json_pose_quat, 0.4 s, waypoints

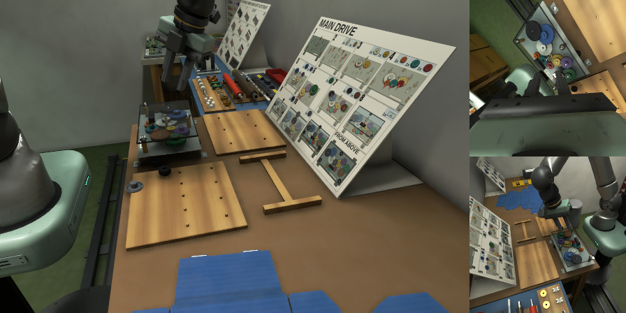R 382 131 164, -35 17 -92, 74 -55 -38, 31. Base. Camera 363 -534 362, 19 83 -53, 97 -24 -2
{"arm": {"position": [0.382, 0.131, 0.164], "rotation": [0.159, -0.873, -0.447, 0.117], "gripper": 0.031}, "base": [0.000, 0.000, 0.000]}

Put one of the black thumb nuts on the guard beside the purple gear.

{"arm": {"position": [0.416, 0.117, 0.136], "rotation": [0.180, -0.906, -0.283, 0.258]}}
